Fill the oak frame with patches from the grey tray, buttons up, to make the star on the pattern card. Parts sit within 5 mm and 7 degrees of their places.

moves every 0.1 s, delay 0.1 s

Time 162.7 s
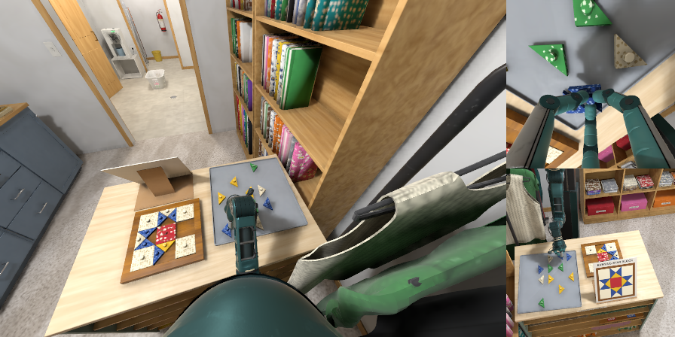C546 R484669334500600500545500411009t500488652i511506652m488507652e497650263

R464489495500472500500
R457495494499466500500
R454498493499463500500
R453499493500462501500
R453500492500462501500
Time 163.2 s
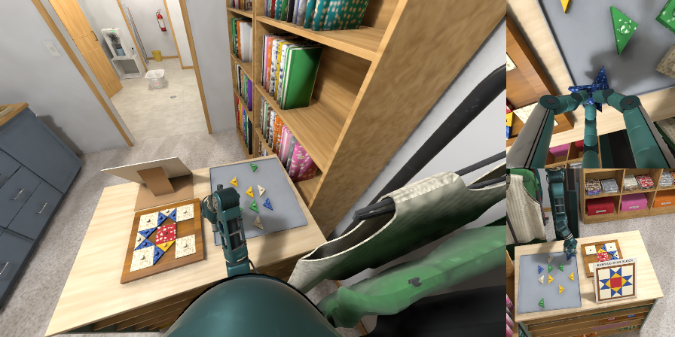C546 R463665330501600500586500450009t500488652i511506652m488507652e492648270

R453501493499463501500
R452501493499463500500
R453502493500463500500
R457504493500466501500
R464504494499471501500
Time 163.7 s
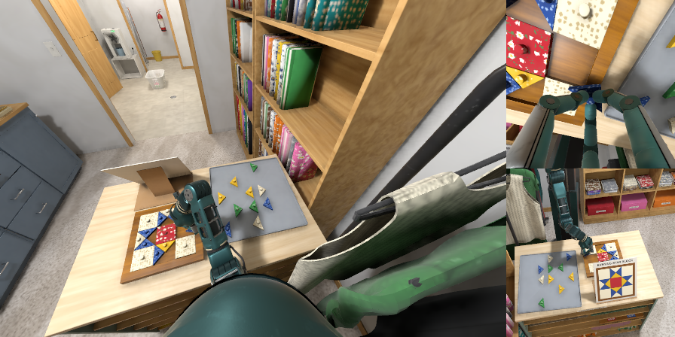C546 R437666326501600501599499517009t500488652i511506652m488507652e481643278

R475503496499480501500
R485503498500488501500
R493502499500494501500
hold
hold
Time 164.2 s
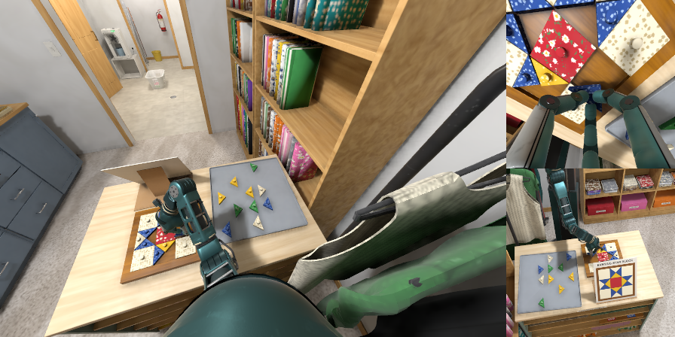C546 R427668325500600500590500543009t500488652i511506652m488507652e475639282

hold
hold
R501506500
R501511500
R501512500
R500509500
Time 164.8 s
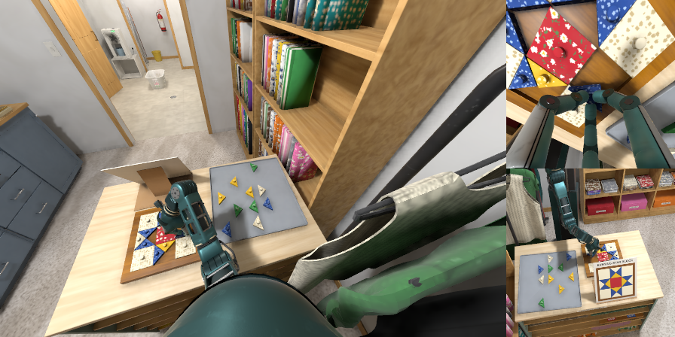C546 R428671325500600500590500543009t500488652i511506652m488507652e475640281

R500507500
R500507499
R500506499
R500504500
hold
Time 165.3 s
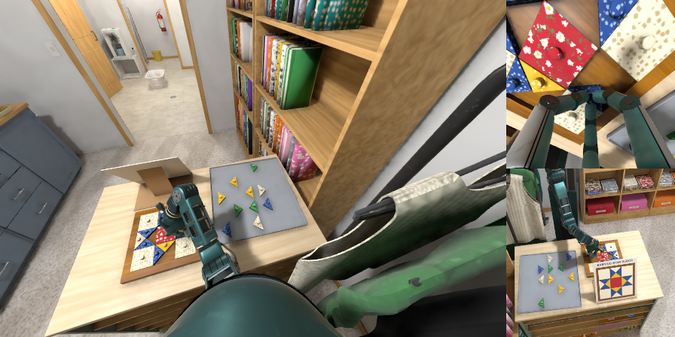C546 R428674325500600500590500543009t500488652i511506652m488507652e476641280

hold
Rt500505498i493496497m507496497
R500502500t500501500i499500500m501500500
Rt500499500i501500500m499500500
R500501500t500498500i502501500m499501500
R500498500t500498500m498501500
R501493501t500497500i502501500m497501500
R502487502t500496500i503502500m497502500
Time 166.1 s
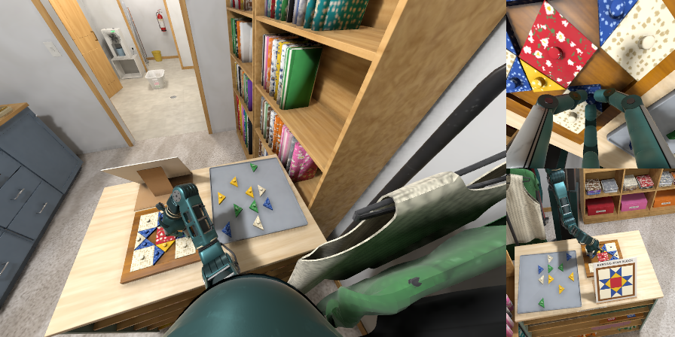C546 R428674325500600500590500543014t500485652i513508652m486508652e476641280

R506483505500501500500
R515483512500504500500t500497500i503502500
R525486521500506500500
R536491530500508500500
R543496536500510500500m499500500
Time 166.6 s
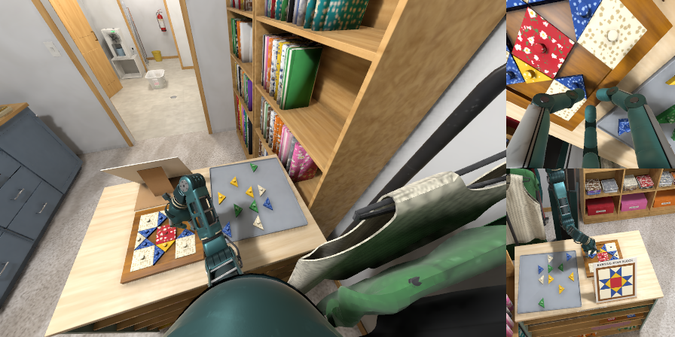C546 R436666332500600500593500537022t500481652i517510652m483510652e478639285

R547499538500511500500
R547500538500511499500
R547500539500511499500t500499500
R546499539500511500500
R547499539500511500500
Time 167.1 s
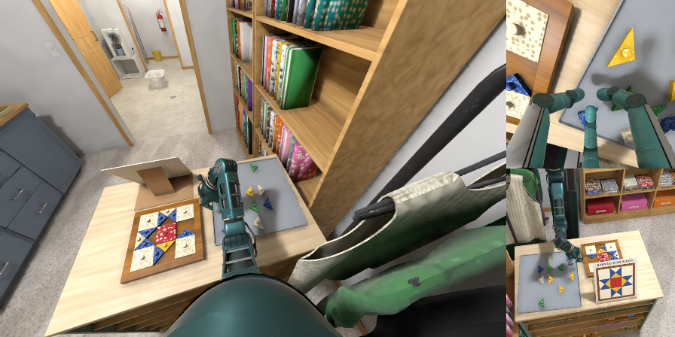C546 R460665352500600500598500517023t500480652i517510652m483510652e488634295

R548500539501511499500
R547504539501511499500
R546508538501510499500
R542512535501509500500
R536514530501509500500
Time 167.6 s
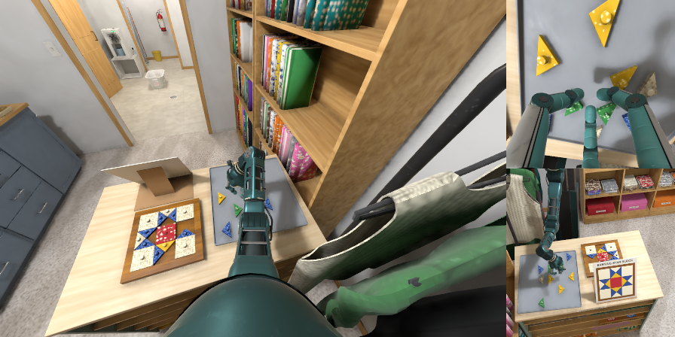C546 R486668373500600499600500498023t500480652i517510652m483510652e500624307

R525513521501506500500
R515510513501504499500
R507505506
hold
hold
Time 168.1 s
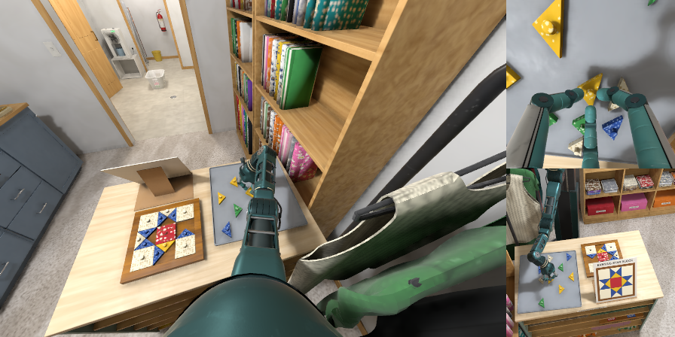C546 R496673381500600500599500489023t500480652i517510652m483510652e506615313

hold
hold
hold
R499500500
R499499500
hold
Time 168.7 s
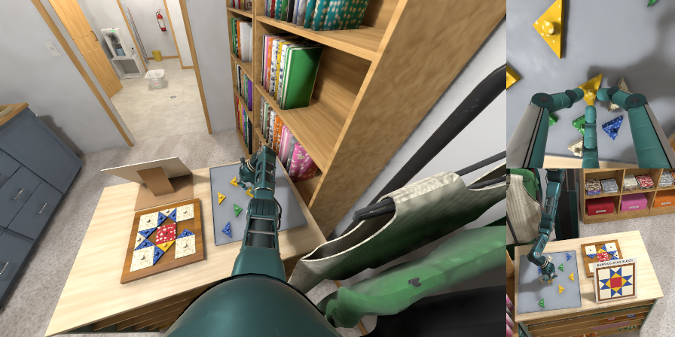C546 R496673381500600500599500489023t500480652i517510652m483510652e506616313

hold
hold
R500507500t500504500i497498500m504498500
R500513500t500509500
R500511500t500504500
Rt500504500i496498500m504498500
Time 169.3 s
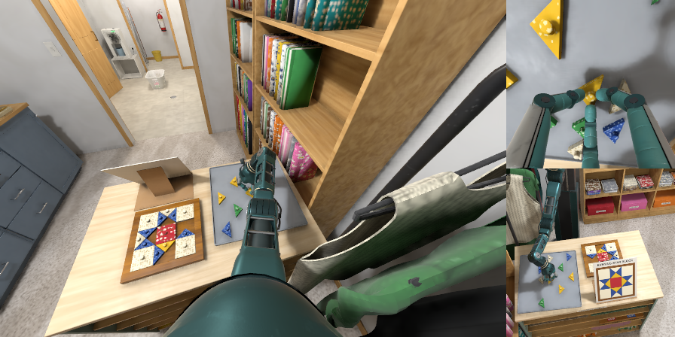C546 R495675381500600500599500489018t500483652i515509652m485509652e506615313

R500501500t500503500m504498500
R500500500i496498500
R500496500t500501499i497498498m503498498
R499491500t500506497i491495495m508495495
R498485499500498500500t500510494i486492491m514492491
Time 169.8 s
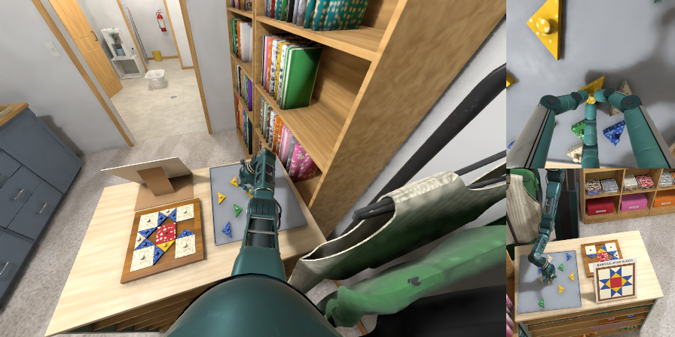C546 R495676381500600500599500489011t500487653i513507653m488507653e506615314

R496480499500493500500
R489479500500479500500t500510495
R481481501501465499500
R475486502503458498500t500509495
R473490503505458497500
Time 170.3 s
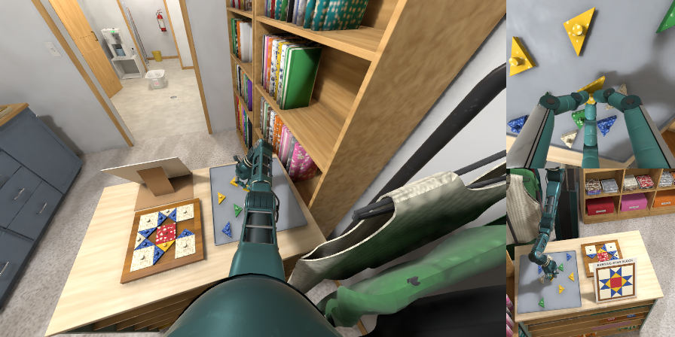C546 R491666381501600502598499519009t500488651i512507651m489507651e503609318

R472493505507458496500
R472494507509458496500
R472495509511458495500
R472496510512457495500
R473496510512457494500
